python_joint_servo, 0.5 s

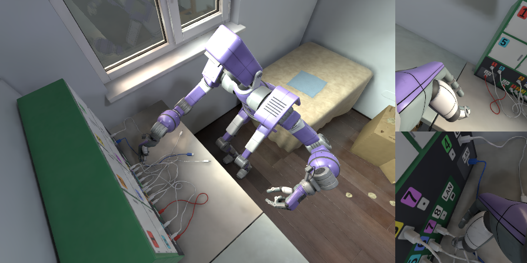R joints 73 21 -29 92 11 -86 130, 687 -176 58, 66 46 -59, 19 -87 -46, 11, tips 15 28 125, 15 65 125, 6 44 74, -10 40 66. L joints -4 37 66 126 95 -68 38, 359 402 163, 42 -73 -54, -86 -50 0, 12, tips 15 -27 124, 15 -66 126, 7 -43 74, -10 -40 66. Torso joints 343. Base. Camera 674 400 1006, -30 -45 -84, -76 64 -7
right.servo_j([1.268, 0.373, -0.498, 1.613, 0.186, -1.507, 2.264])
right.gripper.move(0.011)
right.move_thumb(0.015, 0.028, 0.125)
right.move_index(0.015, 0.065, 0.125)
right.move_middle(0.006, 0.044, 0.074)
right.move_ring(-0.010, 0.040, 0.066)
left.servo_j([-0.065, 0.638, 1.161, 2.198, 1.659, -1.183, 0.656])
left.gripper.move(0.012)
left.move_thumb(0.015, -0.027, 0.124)
left.move_index(0.015, -0.066, 0.126)
left.move_middle(0.007, -0.043, 0.074)
left.move_ring(-0.010, -0.040, 0.066)
torso.move(0.343)
base.move(0.000, 0.000, 0.000)

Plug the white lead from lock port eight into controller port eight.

right.servo_j([1.284, 0.504, -0.381, 1.613, 0.609, -1.507, 1.884])
right.move_thumb(0.014, 0.028, 0.124)
right.move_index(0.015, 0.066, 0.125)
right.move_middle(0.006, 0.043, 0.074)
left.servo_j([-0.066, 0.638, 1.160, 2.198, 1.658, -1.183, 0.657])
left.gripper.move(0.013)
left.move_thumb(0.015, -0.027, 0.125)
left.move_middle(0.007, -0.044, 0.074)
